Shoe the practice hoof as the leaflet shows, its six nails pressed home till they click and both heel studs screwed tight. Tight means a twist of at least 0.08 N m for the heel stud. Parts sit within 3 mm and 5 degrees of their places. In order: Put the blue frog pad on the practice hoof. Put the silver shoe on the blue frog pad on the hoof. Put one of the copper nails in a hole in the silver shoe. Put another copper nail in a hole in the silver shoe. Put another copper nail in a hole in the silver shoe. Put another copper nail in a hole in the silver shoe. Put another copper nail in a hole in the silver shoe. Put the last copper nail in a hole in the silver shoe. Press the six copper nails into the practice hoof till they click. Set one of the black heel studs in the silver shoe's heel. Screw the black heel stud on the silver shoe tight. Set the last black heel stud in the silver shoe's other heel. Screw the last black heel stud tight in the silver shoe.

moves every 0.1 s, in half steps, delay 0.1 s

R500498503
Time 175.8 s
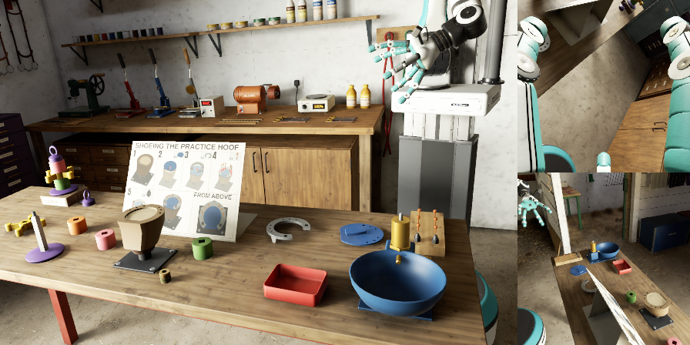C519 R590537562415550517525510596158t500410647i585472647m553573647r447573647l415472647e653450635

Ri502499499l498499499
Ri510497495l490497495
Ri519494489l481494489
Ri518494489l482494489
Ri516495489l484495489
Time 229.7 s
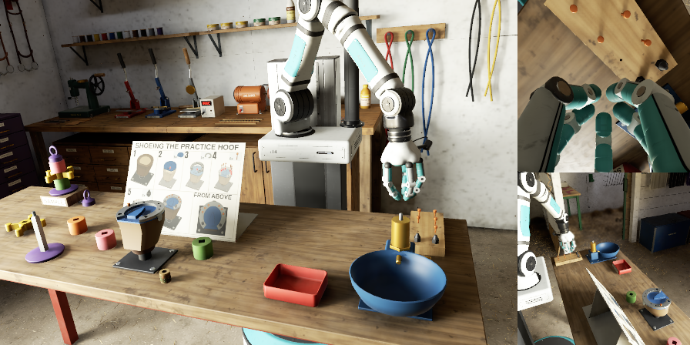C519 R592614516504600492454495411020t500482646i517494647m511515647r489515646l483494647e546484584

R539520514507492503500
R516510508
hold
hold
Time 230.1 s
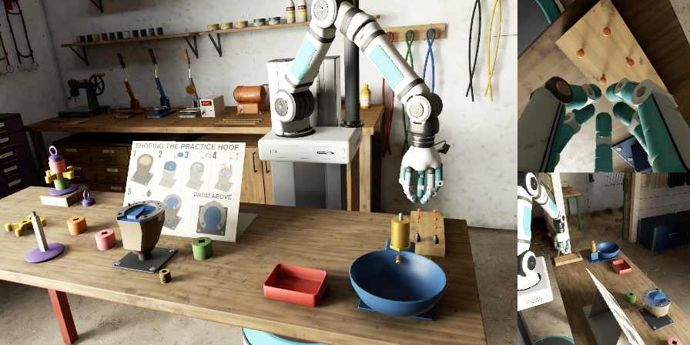C519 R602618519499600500461500408020t500482646i517494647m511515647r489515646l483494647e554489580

hold
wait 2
R497498500
hold
hold
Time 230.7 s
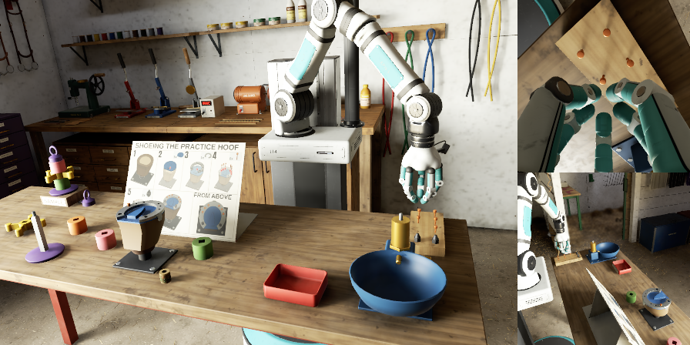C519 R602618519500600500461500408020t500482646i517494647m511515647r489515646l483494647e553489580

R497502502500498500500
R497518502
R498538504
R500550503
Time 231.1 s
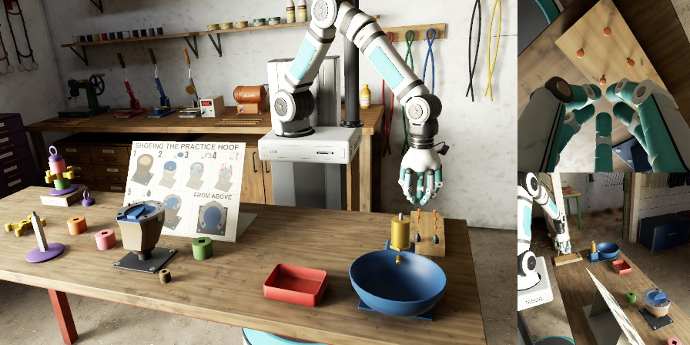C519 R602620519500600500462500408020t500482646i517494647m511515647r489515646l483494647e554490579

R500552503
R498542501
R497532502
R497516502
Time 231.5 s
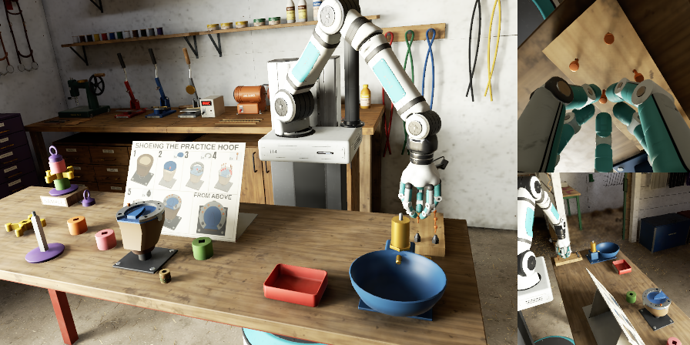C519 R602630519500600500462500408020t500482646i517494647m511515647r489515646l483494647e558494574

hold
R500498503
Rt500503500i496501500m497497500r502497500l504502500
Rt500505500i495502500m497496500r503496500l505502500
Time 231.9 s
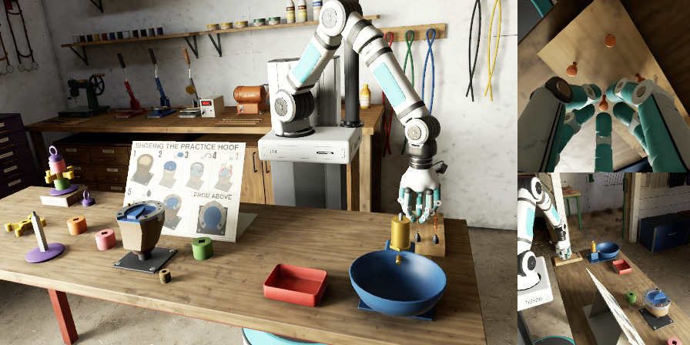C519 R602633519500600500462500408020t500482646i517494647m511515647r489515646l483494647e559495573

R498498501i494502499m497495499l505502499
Rt500505500i494502499m497495499r503496500l506502499
Rt500504500i494502500m497495500r503496500l505502500
Rt500505500m497496500r503496500l505502500
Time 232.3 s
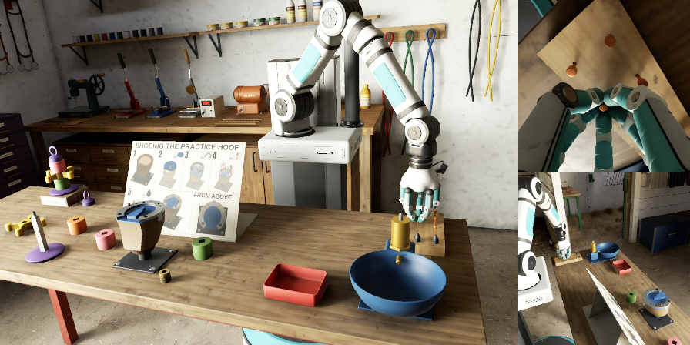C519 R602633519500600500462500408009t500488647i511496647m507510647r492511647l489496647e559495573

Rt500505499i499500499m499499499r504495499l501500499
Rt500502498i495501497m497496497r502497497l505501497
Rt500505496i490503494m494492494r505493494l510503494
Rt500508495i486505492m492489492r507490492l513504492
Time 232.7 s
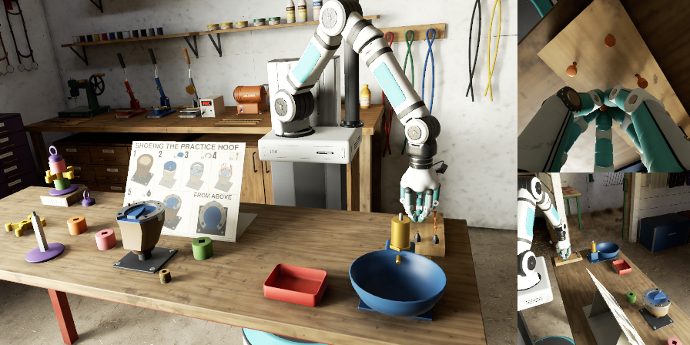C519 R602633519500600500462500408006t500489647i510497647m507509647r494509647l490497647e559495573

Rm492490493
Rt500507496l512504493
Ri488504493
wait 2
R498478501
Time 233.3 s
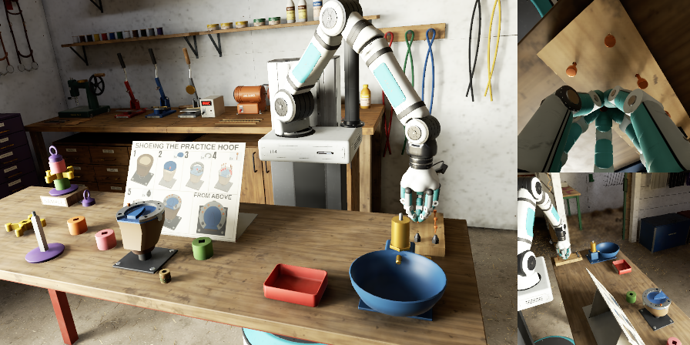C519 R602633519500600500462500408004t500490646i509497647m506508647r494509646l490497647e559495573

R496456501
R477448502499504498500
R454452501495508496500
R423454499485516489500
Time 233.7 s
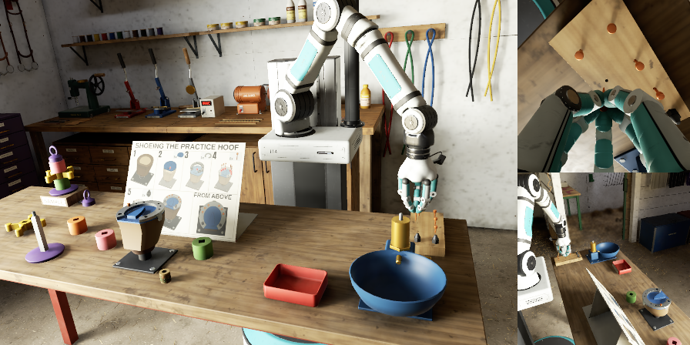C519 R599625519501600499460500408004t500490646i509497647m506508647r494509646l490497647e555491577

R396458498474522481500
R380462500465526478500
R377466500460528479500
R377468500464528484500
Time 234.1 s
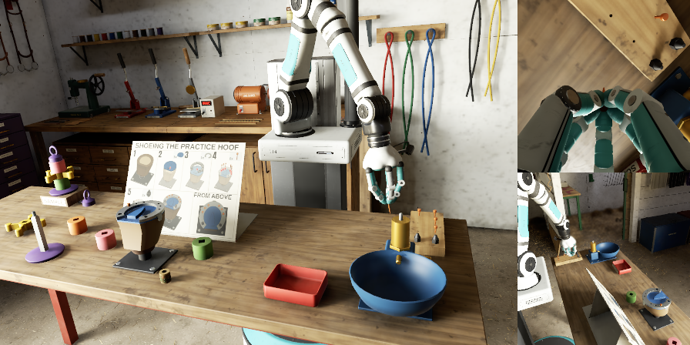C519 R576616518513597477444488418004t500490646i509497647m506508647r494509646l490497647e539481590

R378470498473530490500
R377472497485534496500
R376472495493534500500
R375472494497534500500
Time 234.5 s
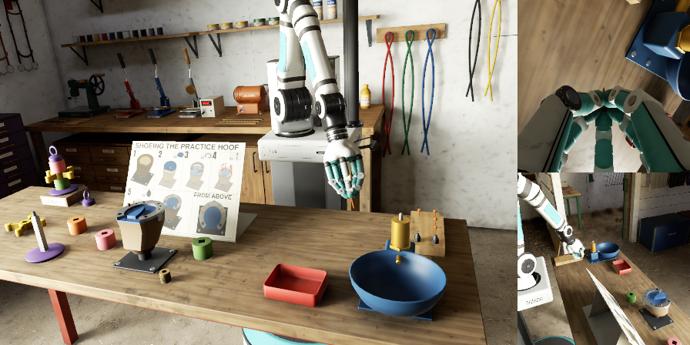C519 R550610517511590458426480436004t500490646i509497647m506508647r494509646l490497647e527476606

R372474493497536500500
R372474493498536501500
R372474493498536501500
R372476493498536501500
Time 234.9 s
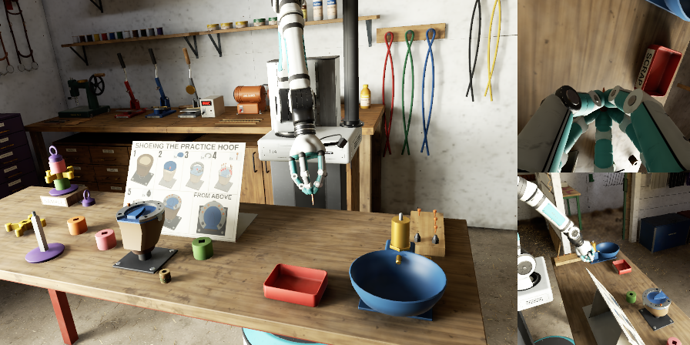C519 R523604516501589455412479458004t500490646i509497647m506508647r494509646l490497647e524475614

R372476493501536502500
R372476493501534502500
R372478493501534502500
R372478493501534502500
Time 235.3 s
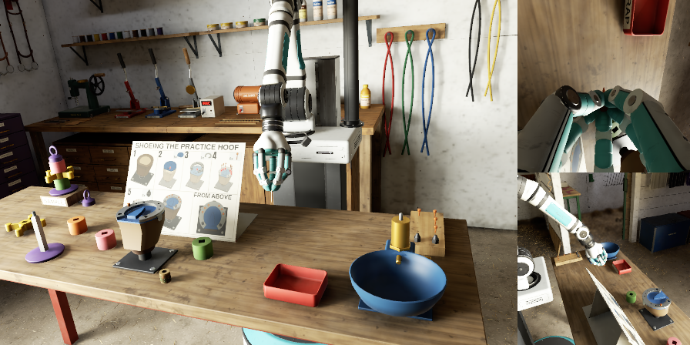C519 R496599514489589455404480482004t500490646i509497647m506508647r494509646l490497647e523475615

R372478493501532502500
R370480494501530502500
R372482493504528499500
R371482491514526492500m494490493r506491494l512503493
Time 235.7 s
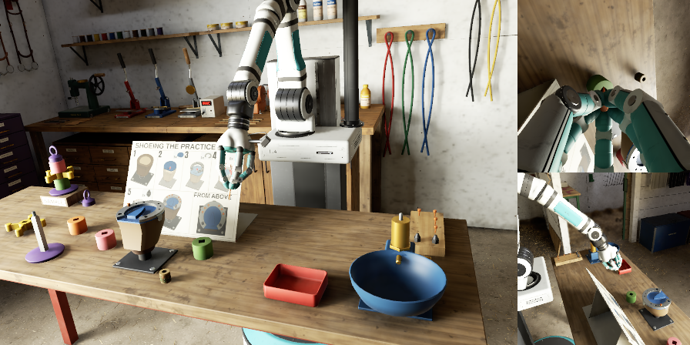C519 R469595513480589460402480505004t500490646i509497647m506508647r494509646l490497647e520475610

R371482489524524485500
R377484490532522480500
R385488491537520476500
R392492494534518476500
